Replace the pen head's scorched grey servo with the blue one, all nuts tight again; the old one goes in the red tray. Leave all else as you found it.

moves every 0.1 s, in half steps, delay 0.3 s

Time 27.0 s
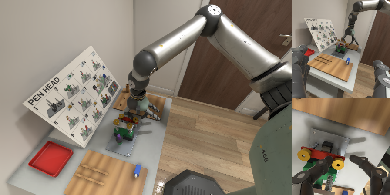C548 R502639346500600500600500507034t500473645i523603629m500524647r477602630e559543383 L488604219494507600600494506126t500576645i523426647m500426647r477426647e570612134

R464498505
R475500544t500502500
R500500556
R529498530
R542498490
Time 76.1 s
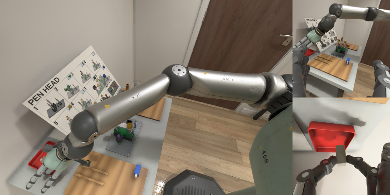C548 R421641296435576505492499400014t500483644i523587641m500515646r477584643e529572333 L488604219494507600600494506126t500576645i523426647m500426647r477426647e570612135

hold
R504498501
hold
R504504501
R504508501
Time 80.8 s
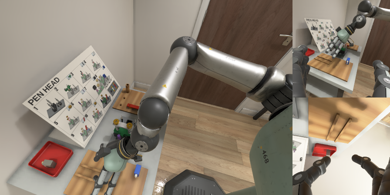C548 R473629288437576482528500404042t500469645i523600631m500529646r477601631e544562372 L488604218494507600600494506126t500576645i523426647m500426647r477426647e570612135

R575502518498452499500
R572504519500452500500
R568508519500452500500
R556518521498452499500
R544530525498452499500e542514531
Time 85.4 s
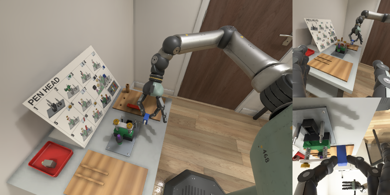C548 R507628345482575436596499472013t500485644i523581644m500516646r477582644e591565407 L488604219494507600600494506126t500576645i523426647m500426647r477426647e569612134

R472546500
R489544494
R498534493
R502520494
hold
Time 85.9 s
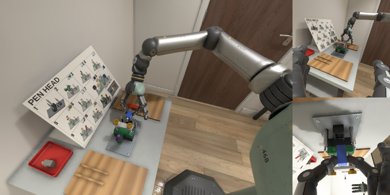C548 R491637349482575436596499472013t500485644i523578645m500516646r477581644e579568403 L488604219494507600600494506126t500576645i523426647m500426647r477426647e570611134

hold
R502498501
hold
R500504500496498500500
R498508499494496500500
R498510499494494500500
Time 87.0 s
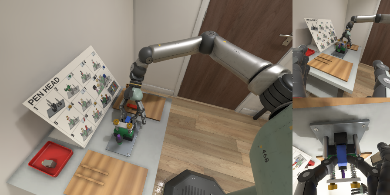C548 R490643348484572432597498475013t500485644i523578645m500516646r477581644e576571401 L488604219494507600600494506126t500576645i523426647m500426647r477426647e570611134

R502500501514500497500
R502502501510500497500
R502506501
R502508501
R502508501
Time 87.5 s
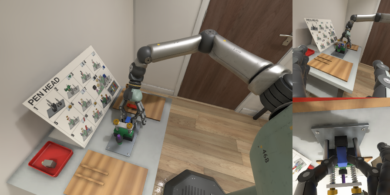C548 R490644348486579440597498475013t500485644i523578645m500516646r477581644e574568400 L488604219494507600600494506126t500576645i523426647m500426647r477426647e570611134

R504508501
R504508501
hold
R502502501
hold
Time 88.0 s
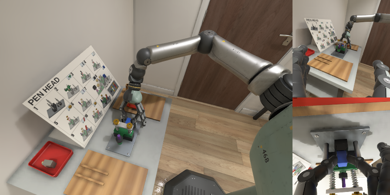C548 R490647348487579440597498475013t500485644i523578645m500516646r477581644e574570400 L488604219494507600600494506126t500576645i523426647m500426647r477426647e570611134

hold
Rt500512495m500478491
R502504501t500502499m500496499
Rt500499500m500501500
hold
Rt500499500
R503498499t500499500m500500499
R504494500t500496500m500503500
R503490503t500489500i500511494m500508500r500510494
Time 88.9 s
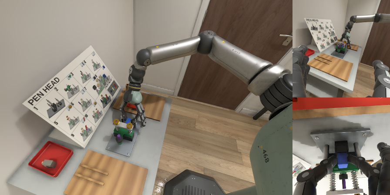C548 R490647348487579440597497475018t500484644i523578645m500519646r477581644e573570400 L488604219494507600600494506126t500576645i523426647m500426647r477426647e570611134

R506484513t500486500i500514492m500511500r500512492
R508478524t500485500i500514492m500512500r500512492
R509476531t500484500i500513491m500512500r500512492
R511476534t500486500i500512491m500512500r500510492
R513480535504502500500t500487500m500512500r500508494
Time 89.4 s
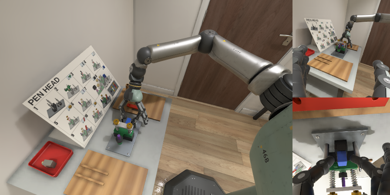C548 R491644351487579440597498475039t500472644i523590639m500529646r477591638e575568401 L488604219494507600600494506126t500576645i523426647m500426647r477426647e570611134

R514486535509502499500t500488500i500506495m500512500
R514490537513502499500t500488500m500512500
R514494537516502497500t500488500m500512500
R514498535518502498500t500487500m500512500e504476500
R514506535516504497500t500487500m500512500
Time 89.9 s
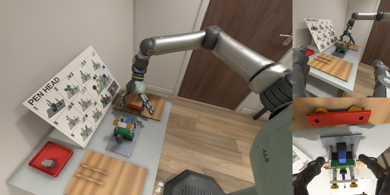C548 R494640361486582445596499474074t500454645i523602630m500546646r477602629e579565402 L488604219494507600600494506126t500576645i523426647m500426647r477426647e570611134

R510510530511502498500t500487500m500512500
R510514525t500489500m500510500
R507516520t500492500m500505500
R506520517m500502500
R505520515
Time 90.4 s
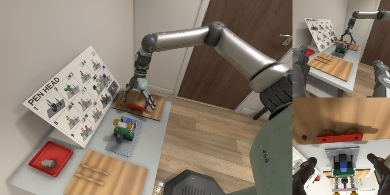C548 R497642369487588455596500472109t500437645i523602629m500564647r477602630e580562403 L488604219494507600600494506126t500576645i523426647m500426647r477426647e570612134

R506518513
hold
R504502501
hold
hold
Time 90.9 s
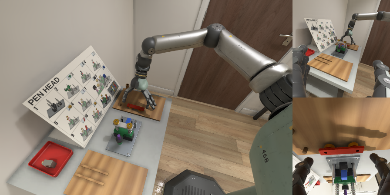C548 R498647373487588455596500472116t500432645i523602629m500566647r477602630e580563403 L488604219494507600600494506126t500576645i523426647m500426647r477426647e570612134

R503512499500502500500t500505500m500497500
R503526497t500508500m500493500
R503526497t500511500m500490500
R503514499t500510500m500489500
R503506499m500495500
Rt500501500m500499500
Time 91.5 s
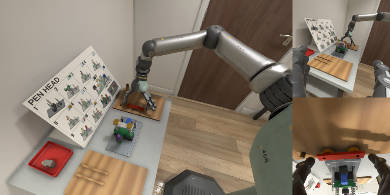C548 R498651372487588455596500471106t500437645i523602629m500562647r477602630e580565403 L488604219494507600600494506126t500576645i523426647m500426647r477426647e570612134

Rt500498501i500499501m500493501
Rt500503502i500494505m500485501r500496503
Rt500507502m500481501r500493506
Rt500510502i500494505m500485501
Rt500515501i500494505m500483500r500494505
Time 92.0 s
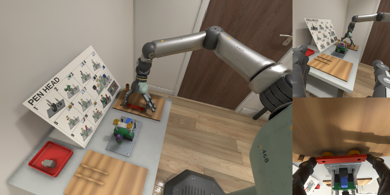C548 R498652372487588455596500471096t500440645i523601630m500554647r477601630e580566403 L488604219494507600600494506126t500576645i523426647m500426647r477426647e570612134

R502496501i500494505r500493505
R503480499i500493505r500494505
R501462496t500512501m500482500
R499444487m500481500r500497502
R495438474i500497502
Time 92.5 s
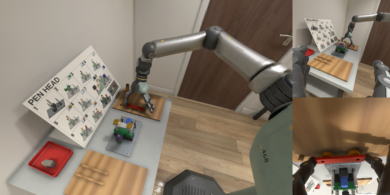C548 R498651372487588455596500471094t500441646i523592638m500554647r477592638e581565403 L488604219494507600600494506126t500576645i523426647m500426647r477426647e570612134

R489444451i500496502
R481458431
R481472426
R482484433i500497502
R487496444i500496502e475494486
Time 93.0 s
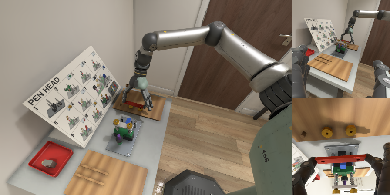C548 R495637362487588455596500471094t500441646i523585642m500553647r477586642e579561402 L488604219494507600600494506126t500576645i523426647m500426647r477426647e570612134

R490502453
R493506463
R494508470
R497504484i500498501
hold
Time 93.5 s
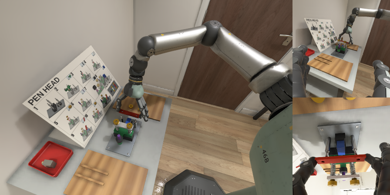C548 R491636348487588455596500471094t500441646i523581644m500553647r477586642e573560398 L488604219494507600600494506126t500576645i523426647m500426647r477426647e570612134

hold
hold
R503500503
R504504506497500501500
R504506506
R505504504
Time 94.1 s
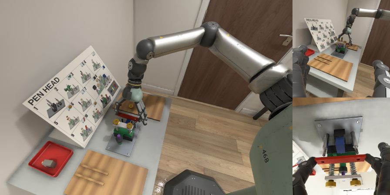C548 R491637346487588455596500471095t500441645i523579645m500553647r477586642e572560398 L488604219494507600600494506126t500576645i523426647m500426647r477426647e570612134

R504504501
R503508499
R503510499
R502510501
R502510501
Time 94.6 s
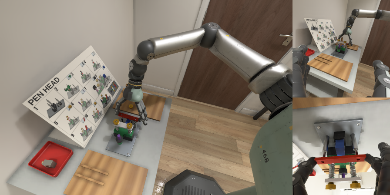C548 R491639346486588454596500471095t500441645i523579645m500553647r477586642e572562399 L488604219494507600600494506126t500576645i523426647m500426647r477426647e570612134

R502510501
R504508501
R503508503
R502508501
R502508501
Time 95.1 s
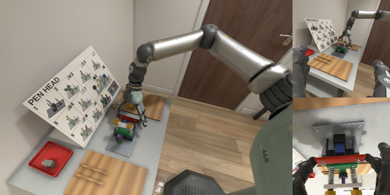C548 R491642346486588454596500471095t500441645i523579645m500553647r477586642e572563399 L488604219494507600600494506126t500576645i523426647m500426647r477426647e570612134

hold
hold
R504502501t500509501m500486500r500502499
R502504501t500503500m500495500r500501500
Rt500499500m500501500
hold
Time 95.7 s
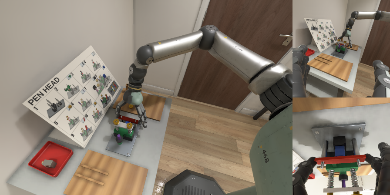C548 R491644346486588454596500471095t500441645i523579645m500553647r477586642e572564399 L488604219494507600600494506126t500576645i523426647m500426647r477426647e570612134

R504500501t500499500m500501500
R504496501t500499500
R502492501t500498500i500502499m500502500r500502499
R502490501t500498501
R502484501
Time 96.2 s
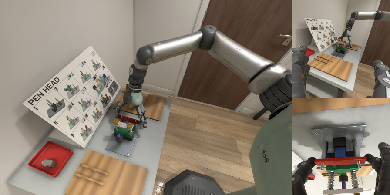C548 R491644346486588454596500471098t500439645i523579645m500555647r477586642e572564399 L488604219494507600600494506126t500576645i523426647m500426647r477426647e570612134

R503476503t500499500i500510495m500504500r500507495
R504474506t500498499i500514492m500505500r500507495
R505478508t500499499i500516489r500507495
R504486506r500508494
Ri500507494r500508494
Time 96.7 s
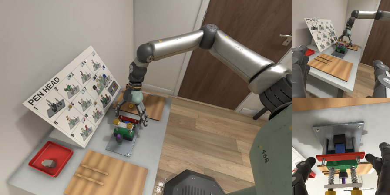C548 R491640347486588454596500471104t500437646i523586642m500559647r477590640e573562399 L488604219494507600600494506126t500576645i523426647m500426647r477426647e570612134

R502498501t500501500i500506495
Rt500501500i500506495r500504496
R502498501500498500500t500501500i500507494m500499500r500504496
R502500507504490501500t500504500m500495500
R501500515508484501500t500508500m500492500
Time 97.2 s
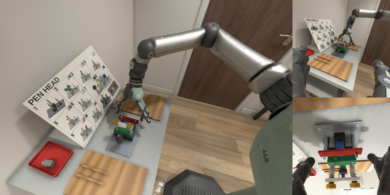C548 R491638348486588454596500471107t500436645i523597634m500561647r477599633e573561399 L488604219494507600600494506126t500576645i523426647m500426647r477426647e570612134

R500500523514476503500t500511500m500489500
R499498525516472504500t500510500m500489500
R498500527518470503500t500507500m500488500
R498500527518470503500t500506500m500488500
R500500528518470505500t500506500m500488500
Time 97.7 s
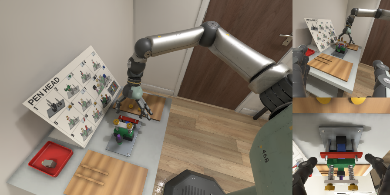C548 R491638352491591459599503486090t500444645i523602630m500552647r477598633e569558396 L488604219494507600600494506126t500576645i523426647m500426647r477426647e570612134

R500500528518470505500t500507500m500488500
R501502526520468503500t500508500m500489500
R501500526520468503500t500509500m500495500
R501500526518470505500t500509500m500495500e483476478
R498500527518470505500t500509500
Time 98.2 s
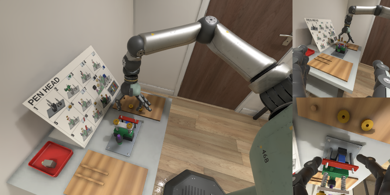C548 R491639359498596473599506516065t500453645i523602630m500535647r477598633e563552390 L488604219494507600600494506126t500576645i523426647m500426647r477426647e570612134

R501504526518470503500t500510500
R502504524518470503500t500502499m500495499r500504497
R501506520516472504500t500505499i500498502m500490498r500502498
R502508518516474504500t500502500i500500499m500501500r500504497
R503508516512480502500t500501500m500501500
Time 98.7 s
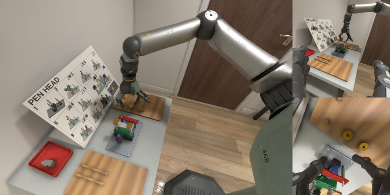C548 R490640367501599489589504545047t500465645i523602630m500529647r477599633e560547386 L488604219494507600600494506126t500576645i523426647m500426647r477426647e570611134

R503508514506488502500t500503500i500502498m500505501
R503510514504496501500i500504496
R505514515i500504496
R504514512r500502498
R504516512i500504496m500501500
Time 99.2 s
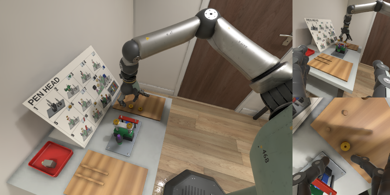C548 R490642371500600499580500561042t500467645i523599632m500527646r477601630e559546385 L488604219494507600600494506126t500576645i523426647m500426647r477426647e570611134

R503516510i500504496
R503514508
R504508506
hold
hold
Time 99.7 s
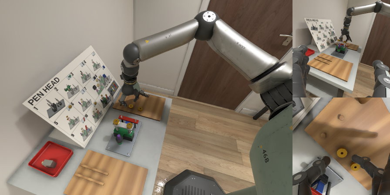C548 R491646374500600500580500560042t500469645i523599632m500529647r477601631e559548386 L488604219494507600600494506126t500576645i523426647m500426647r477426647e570611134

hold
R503510499t500503500i500503497m500497500r500502498
R503520497t500505500m500495500
R503524497
R503518499t500505500m500495500
R503512499t500504500m500495500
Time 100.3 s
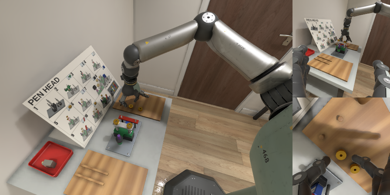C548 R491649374500600500580500560040t500470645i523599632m500528647r477601631e559550386 L488604219494507600600494506126t500576645i523426647m500426647r477426647e570611134

R502508501t500504500m500495500
Rt500504500i500504496m500495500
Rt500504500m500495500
Rt500504500m500495500
Rt500504500m500495500
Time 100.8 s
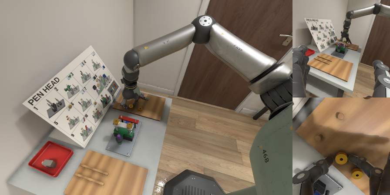C548 R491653374500600500580500560027t500476645i523598633m500520647r477600631e558552386 L488604219494507600600494506126t500576645i523426647m500426647r477426647e570611134

Rt500499500m500499500
Rt500504499i500504497m500492497r500501499
Rt500509497i500501500m500485494r500498502
R503496499t500513495i500497503m500481491r500495504
R503480499i500493506m500483492r500493505
R501460496t500513495i500492506m500482492r500493505
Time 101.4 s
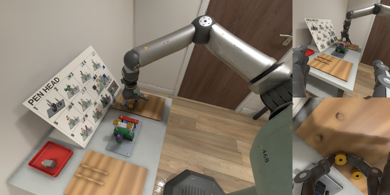C548 R491653374500600500580500560020t500479645i523599632m500516647r477600632e558552386 L488604219494507600600494506126t500576645i523426647m500426647r477426647e570611134

R499440491i500494505m500482493r500493505
R496430481i500496503r500493504
R488434459r500493504
R478448438
R474464428t500512496i500499501m500481492r500494503e465482452
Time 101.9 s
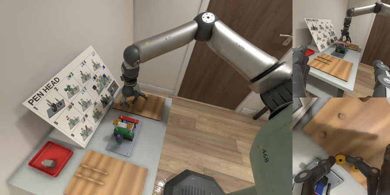C548 R491644372500600500580500560017t500480644i523590639m500515646r477591639e560546385 L488604219494507600600494506126t500576645i523426647m500426647r477426647e570611134

R474476428498500499500r500494503e466486453
R481490442
R487502450r500495502
R493510463
R494510472
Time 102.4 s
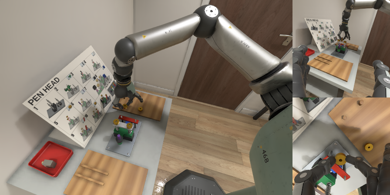C548 R485633357500600500580500560017t500480644i523589640m500515646r477582643e554541376 L488604219494507600600493506126t500576645i523426647m500426647r477426647e570612134

R497504484
hold
hold
hold
hold
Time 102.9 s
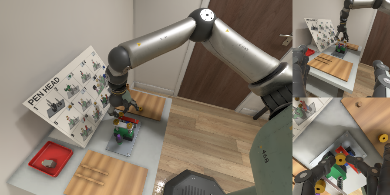C548 R482635348500600500580500560017t500480644i523589640m500515646r477578645e549542371 L488604219494507600600494506126t500576645i523426647m500426647r477426647e570612135

hold
R503500503
R502504505
R502506505
R502504505
R503504503
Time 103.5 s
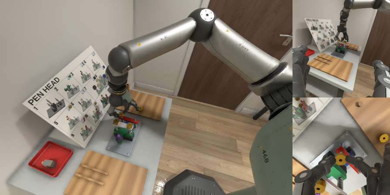C548 R482635348500600500580500560017t500480644i523589640m500515646r477578645e549543371 L488604219494507600600494506126t500576645i523426647m500426647r477426647e570612134

R504504501
R502506501
R502506501500504500500
R502506501500508500500
R504506501500510500500
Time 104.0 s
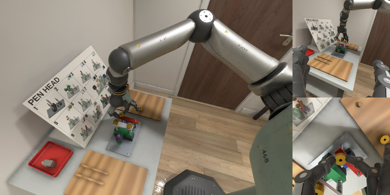C548 R482637348500600500580500560017t500480644i523589640m500515646r477578645e549544372 L488604219494507600600494506126t500576645i523426647m500426647r477426647e570612134

R504506501500510500500
R502504501499510502500
R502502501499508502500
hold
hold
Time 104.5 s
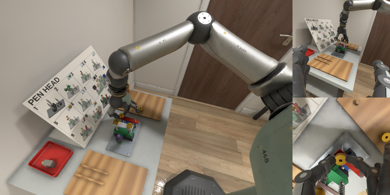C548 R482639348500600500585500553017t500480644i523589640m500516646r477578645e549545372 L488604219494507600600494506126t500576645i523426647m500426647r477426647e570612134

R502502501500506500500t500509497m500486494
R502504501500512500500t500503499m500495498
R502504501500514500500t500499500m500500501
R502502501500514500500m500501500
R502502501500514500500t500499500
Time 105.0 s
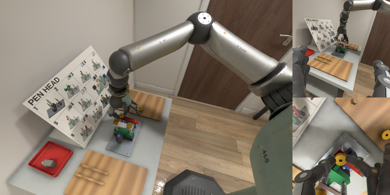C548 R482639348500600500588500548018t500480644i523589640m500516646r477578645e549545372 L488604219494507600600494506126t500576645i523426647m500426647r477426647e570612134

R504500501500512500500t500499500m500500499
R509496504500508500500t500497500m500502500
R514494508t500494500i500505497m500507500r500508496
R517494517t500493500i500507495r500516491
R519496529t500495500m500505500r500517491
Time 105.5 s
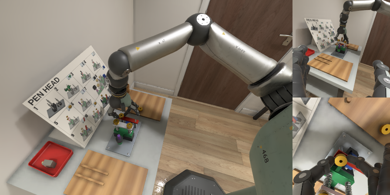C548 R482639348500600500592500538022t500478644i523589640m500518646r477578645e548546372 L488604219494507600600494506126t500576645i523426647m500426647r477426647e570612134

R518498532t500498500r500513492
R517500528i500504496r500511492
R519500518t500504499i500504496r500506495
R520498510t500505499r500504497
R523498502t500507499i500505496r500504496
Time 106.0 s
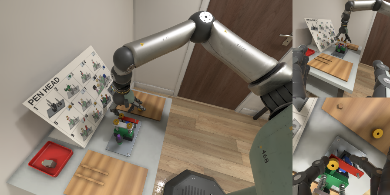C548 R485639354500600500593500538041t500466645i523595635m500525646r477596635e552546378 L488604219494507600600494506126t500576645i523426647m500426647r477426647e570612134

R524500494t500507499
R522500483t500507499
R519500473t500506499i500504496
R513498464i500504496
R504498467t500499501
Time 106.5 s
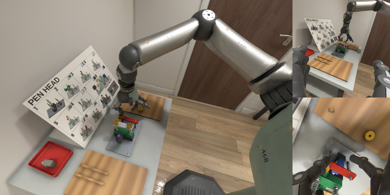C548 R490639355500600501593500536035t500472644i523599633m500525646r477602630e556545381 L488604219494507600600494506126t500576645i523426647m500426647r477426647e570612135

R496500471t500497501
R490502477t500494502
R485502484t500492502
R482500491t500490503
R478500500t500488503e486494480
